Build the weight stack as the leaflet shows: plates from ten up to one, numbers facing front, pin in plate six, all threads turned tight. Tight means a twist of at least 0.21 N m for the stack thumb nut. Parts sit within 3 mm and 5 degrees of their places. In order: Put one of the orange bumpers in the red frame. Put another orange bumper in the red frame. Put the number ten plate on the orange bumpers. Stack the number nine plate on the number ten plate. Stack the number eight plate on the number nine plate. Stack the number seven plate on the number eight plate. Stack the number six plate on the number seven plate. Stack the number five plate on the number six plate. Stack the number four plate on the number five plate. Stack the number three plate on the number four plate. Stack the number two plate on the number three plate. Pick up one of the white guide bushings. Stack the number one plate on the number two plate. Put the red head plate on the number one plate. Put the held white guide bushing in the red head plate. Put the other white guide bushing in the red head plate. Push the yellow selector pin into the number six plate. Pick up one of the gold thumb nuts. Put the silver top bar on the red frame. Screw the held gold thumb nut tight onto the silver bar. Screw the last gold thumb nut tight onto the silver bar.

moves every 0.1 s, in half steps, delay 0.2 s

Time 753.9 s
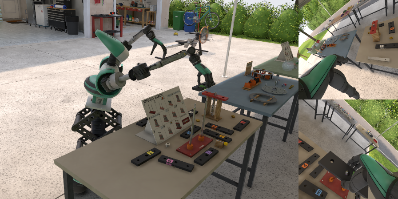C521 R591631654502600503583500444050t515517624i521582626m503581626r488580622l472579609e491619662 L524624818499600499400499491096t515512623i521394624m504394625r487393622l472396602e450621868

B497457500
B498465500
B499475500
B500486500
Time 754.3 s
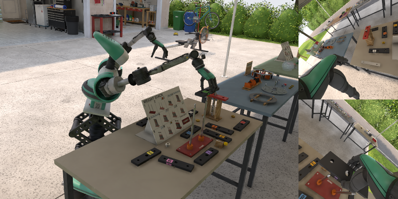C521 R591632631502600503582500443050t515517624i521582626m503581626r488580622l472579609e492619641 L525624796499600500400499491096t515512623i521394624m504394625r487393622l472396602e451621847

hold
hold
hold
hold
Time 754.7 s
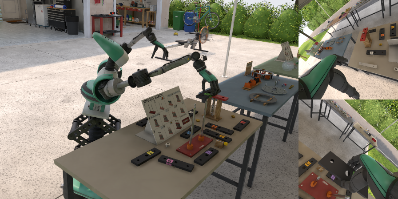C521 R592632624502600503582500443050t515517624i521582626m503581626r488580622l472579609e492619634 L525624789499600500400499491096t515512623i521394624m504394625r487393622l472396602e451621840

hold
hold
hold
hold
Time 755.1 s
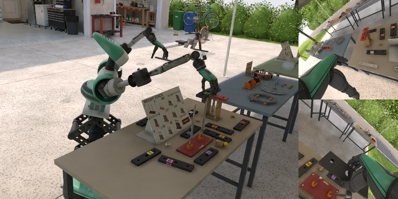C521 R592631626502600503583500444050t515517624i521582626m503581626r488580622l472579609e492619634 L525624791499600499400499491096t515512623i521394624m504394625r487393622l472396602e451621840

hold
hold
R496504500
R494518500
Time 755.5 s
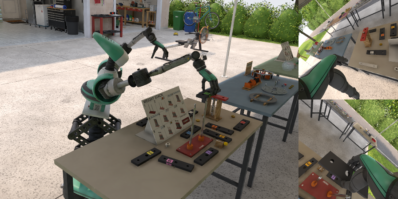C521 R592631626502600503583500443050t515517624i521582626m503581626r488580622l472579609e492619634 L525624791499600499400499491096t515512623i521394624m504394625r487393622l472396602e451621840

R494528500
R494524500
R494512502
hold
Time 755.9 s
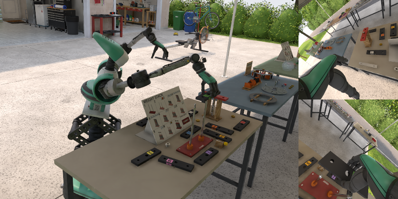C521 R592637625502600503582500443050t515517624i521582626m503581626r488580622l472579609e491621629 L525624790499600499400499491096t515512623i521394624m504394625r487393622l472396602e451621840

hold
hold
hold
hold
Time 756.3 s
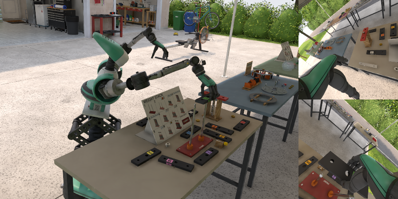C521 R591639625502600503582500443050t515517624i521582626m503581626r488580622l472579609e490622628 L525624790499600499400499491096t515512623i521394624m504394625r487393622l472396602e451621840

hold
R496490502
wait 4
R494488502
hold
Rt501537488m501487497l500499500
hold
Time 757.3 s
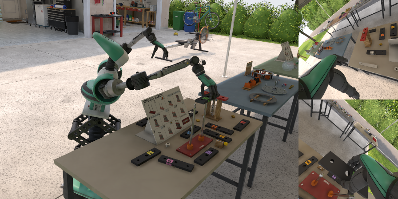C521 R591639625502600503582500443050t515517624i521582626m503581626r488580622l472579609e490622628 L525624790499600499400499491096t515512623i521394624m504394625r487393622l472396602e451621840

hold
R483494511
R469500520502500498500
R458506527
R458510527502500500500
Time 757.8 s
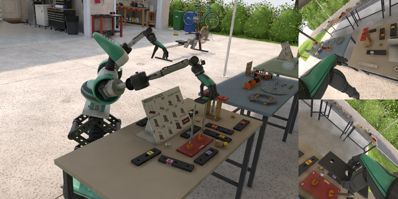C521 R590639627502600503583500444050t515517624i521582626m504581626r488580622l472578609e490622627 L525624790499600499400499491096t515512623i521394624m504394625r487393622l472396602e451621840

R471518520
R485524509
R494528504e491510487
R496524502502498500500e493508489
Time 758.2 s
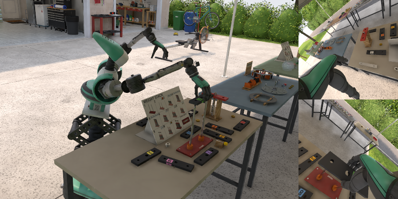C521 R583644631503600504582500443050t515517624i521582626m504581626r488580622l472578609e484624620 L525624790499600499400499491096t515512623i521394624m504394625r487393622l472396602e451621840

R496518502e493506491
R496510500e496508494
R496502502e500502498
Re500500500
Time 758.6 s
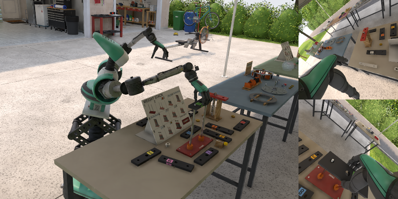C521 R583650631502600505583501444050t515517624i521582626m504581626r488580622l472578609e483627617 L525624790499600499400499491096t515512623i521394624m504394625r487393622l472396602e451621840

hold
hold
R498506502
R498526502
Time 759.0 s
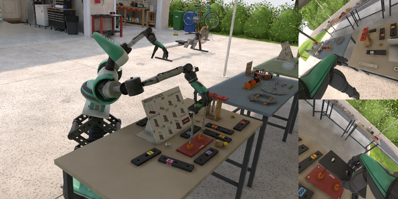C521 R583652631502600505583501444050t515517624i521582626m504581626r488580622l472578609e483627617 L525624790499600499400499491096t515512623i521394624m504394625r487393622l472396602e451621840

R496560502
R498582502e491528481
R496602502e493532481
R496612502e495534484
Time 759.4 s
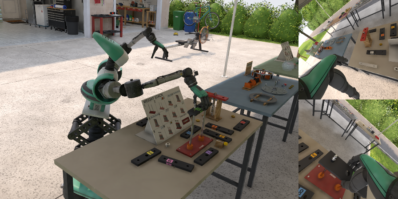C521 R583663631503600505583501444050t515517624i521582626m504581626r488580621l472578609e482631614 L525624790499600499400499491096t515512623i521394624m504394625r487393622l472396602e451621840

R498612504500500500500e497530488
R498612504e503530492
R496610502e502530494
R496606502e508532499
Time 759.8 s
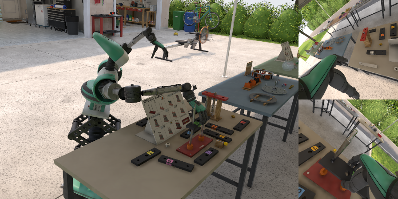C521 R584687631502600505583501444050t515517624i521582626m504581626r488580621l472578609e481638611 L525623790499600499400499491096t515512623i521394624m504394625r487393622l472396602e451621840

R496590502e508524501
R498570504
R498544504
R498524502
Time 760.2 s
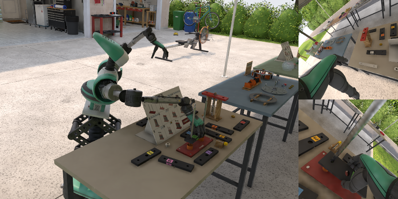C521 R584706631502600505583501444050t515517624i521583626m504581626r488580621l472578609e482643611 L525624790499600499400499491096t515512623i521394624m504394625r487393622l472396602e451621840

R498512502
R498508502
R496504500
R496504500
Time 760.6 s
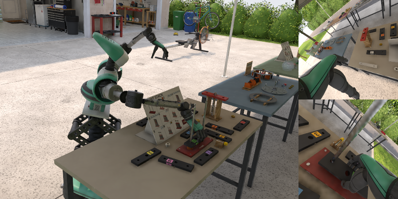C521 R584713631502600505583501444050t515517624i521583626m504581626r488580621l472578609e483645612 L525624790499600499400499491096t515512623i521394624m504394625r487393622l472396602e451621840

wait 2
R498508500t500528493i500484498m501489498r501496500l500499500
Rt500510499i500494500m500496500r500498500
R496506500t500499500i500501500m500501500r500501500l500501500
Rt500499500i500501500m500501500r500501500l500502500
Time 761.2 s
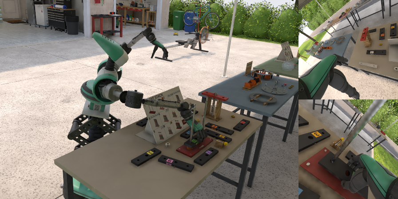C521 R584713631503600505583500444050t515517624i521583626m504581626r488580621l472578609e484645612 L525624791499600499400499491096t515512623i521394624m504394625r487393622l472396602e451621840

Rt500499500i500502500m500502500r500502500l500503500
R498504500t500498500i500502500m500502500r500502500l500504500
Rt500494500i500505500m500505500r500506500l500506500
Rt500487499i500511499m500510499r500511500l501508500
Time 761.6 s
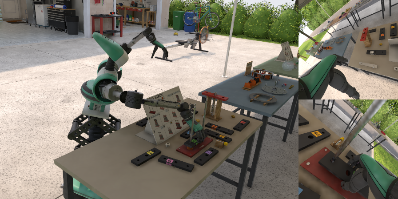C521 R583714631502600505583501444055t515515624i521585626m504584626r488582621l472580609e484646612 L525624791499600499400499491096t515512623i521394624m504394625r487393622l472396602e451621840

Rt500489500i500509500m500508500r500508500l501507499
Rt500493500i500504500m500503500r500503500
R500492500t500496500i500501500m500501500r500501500l500505498
R498478500i500499500m500499500
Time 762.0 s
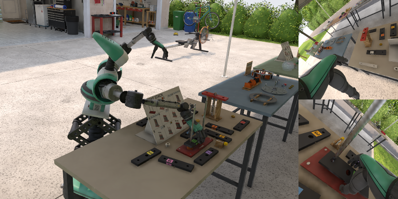C521 R583714631502600505583501444077t515503624i521596626m504593626r488592622l473588610e484646612 L525624791499600499400499491096t515512623i521394624m504394625r487393622l472396602e451621840

R498454500t500499500i500498500
R500426500i500497500
R502398502e494468500
R500380500e490462503
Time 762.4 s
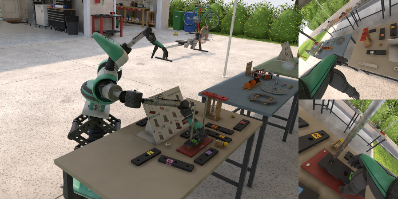C521 R583708631502600505583501444077t515501624i521594626m504592626r488592622l473591608e483645611 L525624791499600499400499491096t515512623i521394624m504394625r487393622l472396602e451621840

R498370500e494464504
R498368500e497464508
R500366502e503462514
R500364504e507456521
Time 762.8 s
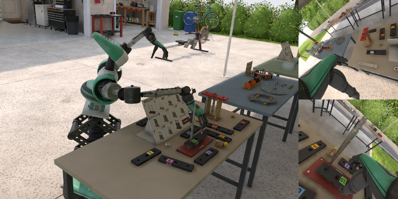C521 R583684631502600505583501444076t515501624i521592626m504592626r488592622l473591608e481638611 L525624791499600499400499491096t515512623i521394624m504394625r487393622l472396602e451621840

R497370510e512456527
R494372526500498500500e512452531
R488382549500496500500e512452535
R481402575498494500500e511456537
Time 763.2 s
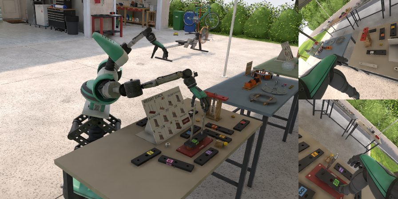C521 R583657633502600505583501444076t515501624i521592626m504592626r488592622l473592608e482630615 L525624791499600499400499491096t515512623i521394624m504394625r487393622l472396602e451621840

R475424598498492500500e513462537
R472450614500490500500e510468533
R471472624500488500500e512474533
R469490628500488500500e516478535
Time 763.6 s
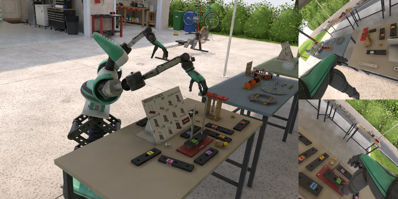C521 R579638649502600504585500448076t515501624i521592626m504592626r488592622l473592608e484621622 L525624791499600499400499491096t515512623i521394624m504394625r487393622l472396602e451621840

R469498628500488500500e517478539
R469500628500488500500
R469500628500488500500
R469500630500488500500
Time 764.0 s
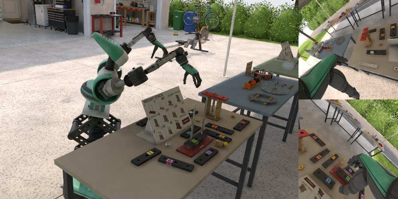C521 R572636675502600504589500455076t515501624i521592626m504592626r488592622l473592608e487616629 L525624791499600499400499491096t515512623i521394624m504394625r487393622l472396602e451621840

R469500630500490500500e519478566
R469500628500490500500e517476571
R469498628500488500500e515480575
R469498628500488500500e514484581
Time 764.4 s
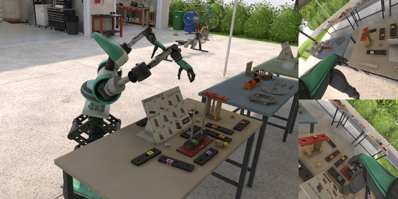C521 R566637701502600503593499462076t515501624i521592626m504592626r488592622l473592608e492612641 L525624791499600499400499491096t515512623i521394624m504394625r487393622l472396602e451621840

R469500624500488500500e512488583
R472498614500490500500e508492581
R475498596500492500500e503494570
R481500569500494500500
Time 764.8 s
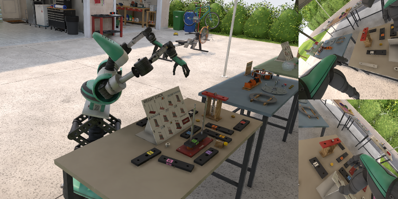C521 R560636726502600503595499470076t515501624i521592626m504592626r488592622l473592608e495609657 L525624791500600499400499491096t515512623i521394624m504394625r487393622l472396602e451621840

R489500541
R497500518
R500500504
hold
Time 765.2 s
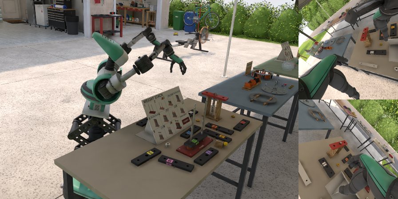C521 R557636740501600502596499473076t515501624i521592626m504592626r488592622l473592608e495608669 L525624791499600499400499491096t515512623i521394624m504394625r487393622l472396602e451621840

hold
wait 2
R502500498
hold
R502500498
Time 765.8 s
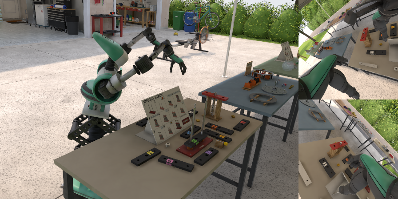C521 R557637740502600503596499473076t515501624i521592626m504592626r488592622l473592608e495608669 L525624791499600499400499491096t515512623i521394624m504394625r487393622l472396602e451621840

hold
hold
hold
B495501496
B484502488
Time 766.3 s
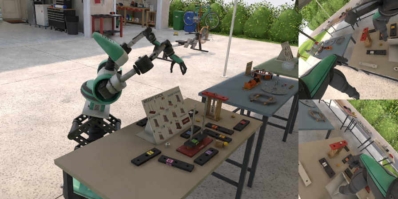C521 R557637739502600503596499473076t515501624i521592626m504592626r488592622l473592608e495608669 L525624791499600499400499491096t515512623i521394624m504394625r487393622l472396602e451621840

B469504476
B456507466
B445509458
B439510454
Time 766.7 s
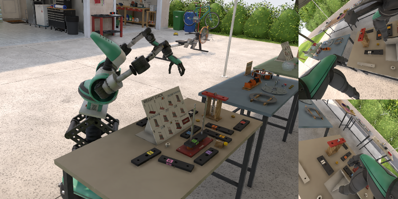C521 R549637732501600503595500468076t515501624i521592626m504592626r488592622l473592608e482608665 L519624785499600499400499496096t515512623i521394624m504394625r487393622l472396602e448621839

B437510452
B439511453
B445509457
B455507465
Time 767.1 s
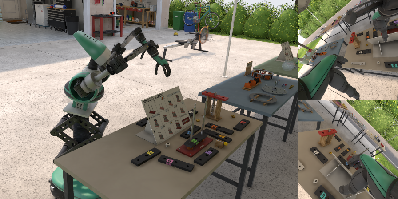C521 R522636717502600502589499455076t515501624i521592626m504592626r488592622l473592608e448608660 L500623773500600500400500510096t515512623i521394624m504394625r487393622l472396602e437621836

B468505475
B483503486
R510506499
hold
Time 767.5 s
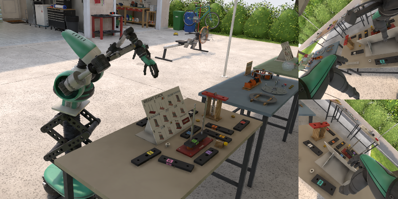C521 R506636710503600502586499449076t515501624i521592626m504592626r488592622l473592608e431608658 L488623768500600500401500517096t515512623i521394624m504394625r487393622l472396602e432621835

hold
hold
hold
hold
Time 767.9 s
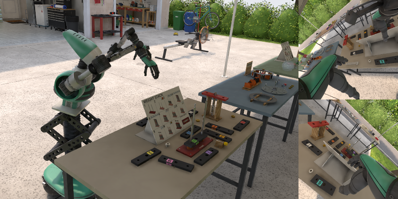C521 R508637709502600502586500448076t515501624i521592626m504592626r488592622l473592608e429608658 L491624767499600500402499517096t515512623i521394624m504394625r487393622l472396602e432621835

hold
hold
hold
hold
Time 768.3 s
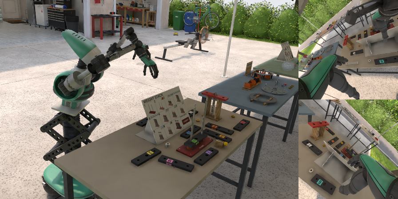C521 R507637710502600502586499449076t515501624i521592626m504592626r488592622l473592608e429608658 L490624768499600500402499517096t515512623i521394624m504394625r487393622l472396602e432621835

R498516500
R498538502
R500570502
R502594500
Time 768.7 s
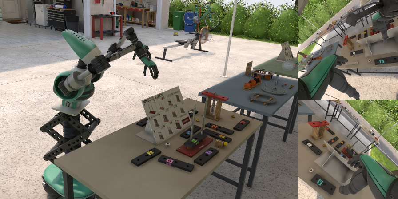C521 R507640710502600502586499449076t515501624i521592626m504592626r488592622l473592608e429609657 L489623768499600500402500517096t515512623i521394624m504394625r487393622l472396602e432621835

R500618502e516532479
R498630502500498500500e516534479
R498634504e519540485
R498634504e523546490
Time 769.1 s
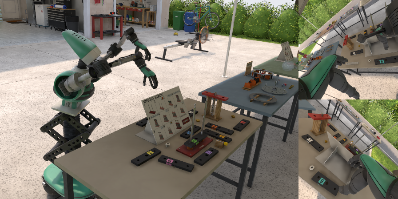C521 R507659710502600502586499449076t515501624i521592626m504592626r488592622l473592608e432614654 L490624768499600500402499517096t515512623i521394624m504394625r487393622l472396602e432621835

R500636502e524548498
R500632502e524550502
R498626504e524550506
R498610504e519544509
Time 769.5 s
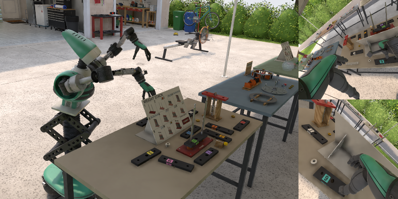C521 R507687710502600502586499449076t515501624i521592626m504592626r488592622l473592608e436623652 L490623768499600500402500517096t515512623i521394624m504394625r487393622l472396602e432621835

R500582502
R500556500
R500524500
R498510502500498500500
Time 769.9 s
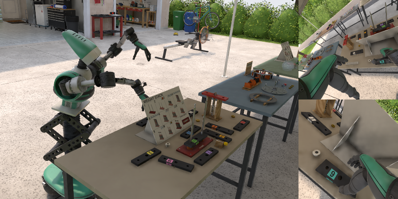C521 R507707711502600502586499449076t515501624i521592626m504592626r488592622l473592608e440632653 L490624768499600500402499517096t515512623i521394624m504394625r487393622l472396602e432622835

hold
R500498500
hold
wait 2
R498510500t500501500r500497500l499500500
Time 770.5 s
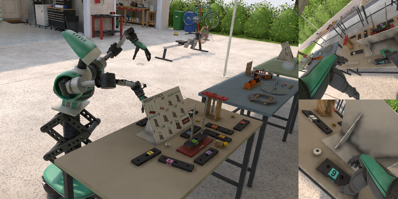C521 R507710711502600502587499450076t515501624i521592626m504592626r488592622l473592608e441634653 L490624768499600500402499517096t515512623i521394624m504394625r487393622l472396602e432622835

R496526498t500509500i500497500m500498499
R496546498502502500500t500503500i500499500r500498500
R496558498t500506500i500498500r500499500e508546495
R498552498t500498500i500498500m500498500e508546497
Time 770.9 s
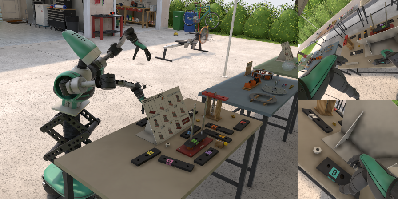C521 R507713711502600502587499450071t515505624i521591626m504591625r488590622l473590609e441635654 L489624768499600500402499517096t515512623i521394624m504394625r487393622l472396602e432622835

R498538498
R500520500
Rt500499500
hold
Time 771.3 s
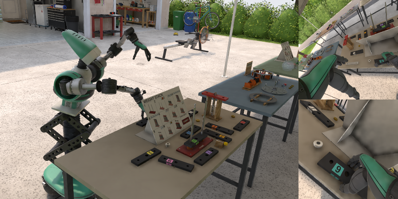C521 R506722711502600503586500449068t515505624i521589626m504589625r488590622l473589609e443642653 L490624768499600500402499517096t515512623i521394624m504394625r487393622l472396602e432621835

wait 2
R498500500t500505500i500496500m500495500r500495500l500497500
R498500500498500500500l500497500
R500502500t500505500i500496500m500495500r500495500l500498500
Rt500504500i501496500m500495500r500495500l499501499
Rt500504500i501496500m500495500r500495500l499503498
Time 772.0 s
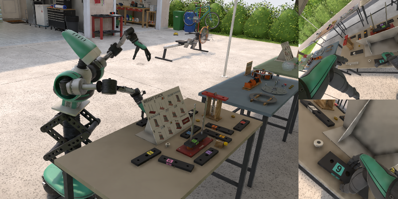C521 R506723711502600503586499449062t515508624i520586626m504585625r488586622l473585610e443643653 L490624768499600500402499517096t515512623i521394624m504394625r487393622l472396602e432621835

Rt500504500i500496500m500495500r500495500
Rt500504500i500495500m500495500r500495500l499508498
Rt500501500i500499500m500500501r500496500
Rt501515498i500493499m500497499l499506498
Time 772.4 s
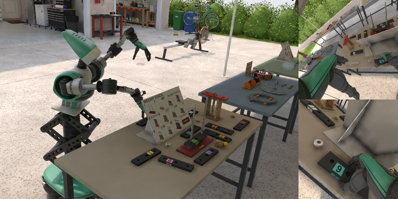C521 R507723711502600502586499449054t515512624i521582626m504580625r488580622l473583611e443643654 L490624768499600500402499517096t515512623i521394624m504394625r487393622l472396602e432621835

Rt502530494i499486498m500493498r500497499l500501500
Rt503539489i499480496m500490497r500495499l500499500
Rt503537490l500497501
Rt503539489i500478496m501487498l500498501
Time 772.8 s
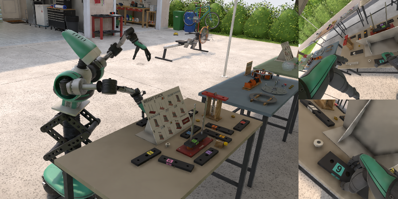C521 R506723711502600502586499449051t515514624i521580625m504579625r488578621l472589609e443643654 L490624768499600500402499517096t515512623i521394624m504394625r487393622l472396602e432621835

hold
hold
Rl500501500
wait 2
R498498500
R500496500
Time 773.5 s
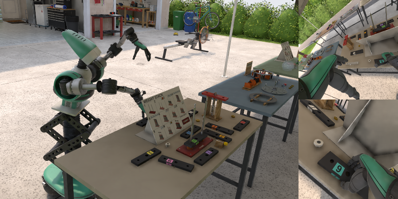C521 R506723711502600502586499449050t516514624i521580625m504579625r488578621l472588610e443643654 L489624768499600500402499517096t515512623i521394624m504394625r487393622l472396602e432621835

R500490502
R500484502
R500480502
R500474500
R500474500t501539489
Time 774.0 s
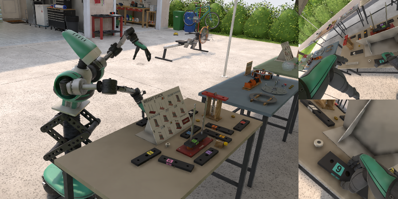C521 R506722711502600502586500449050t516514624i521580625m504579626r488578621l472588610e443643654 L490624768499600500402499517096t515512623i521394624m504394625r487393622l472396602e432621835

R498478500
R498476500500498500500
hold
hold
